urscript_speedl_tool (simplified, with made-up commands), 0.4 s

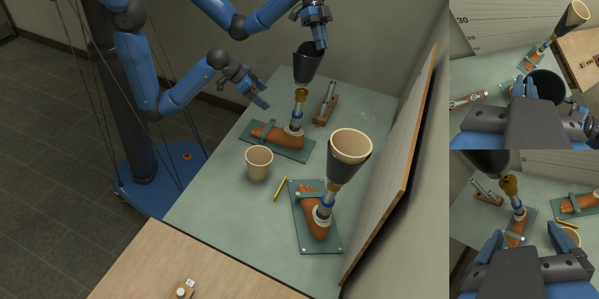R 137 756 945, 71 70 2, 2 0 -100, 94. L 319 591 1000, 22 70 -68, -86 -20 -48, 7. Base. Camera 1044, 0 74 67, 100 0 0

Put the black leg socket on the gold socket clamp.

right: speedl(in_tool([0.000, 0.000, 0.000, 0.00, 0.00, 0.00]), a=5)
right: rq_move(1)
left: speedl(in_tool([-0.009, -0.004, 0.028, -0.07, -0.02, 0.08]), a=5)
left: rq_move(255)
set_base([0.000, 0.000, 0.000])
